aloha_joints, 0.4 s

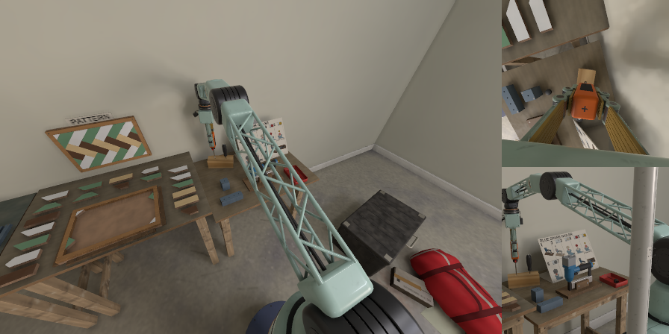R joints -7 70 35 0 75 -67, 1110 135 220, -1 1 -100, 96 -28 -1, 41. Torso joints 150. Base. Head -18 41. Camera 60 184 867, 72 -23 -66, -30 -95 0
[-0.122, 1.222, 0.613, 0.008, 1.317, -1.163, 0.23, 0.150, 0.000, 0.000, 0.000, -0.310, 0.719]

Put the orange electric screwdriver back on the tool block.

[-0.122, 1.246, 0.638, 0.007, 1.266, -1.163, 0.18, 0.150, 0.000, 0.000, 0.000, -0.311, 0.719]
